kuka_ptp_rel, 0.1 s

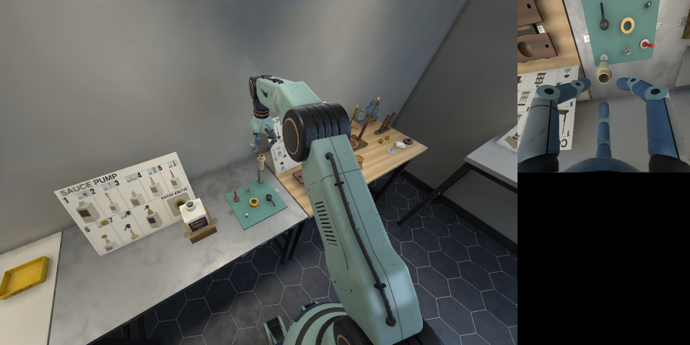R joints 2 47 51 0 75 -65, 644 -20 272, -1 -1 -100, 45 89 -1, 44, tips 0 -31 147, 26 15 147, -26 15 147. Torso joints 285. Base. Camera 47 186 795, 64 -21 -74, -31 -95 0

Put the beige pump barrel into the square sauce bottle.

PTP_REL {A1 -0.01, A2 0.33, A3 0.87, A4 0.00, A5 -1.21, A6 0.01}
GRIP(35.7)
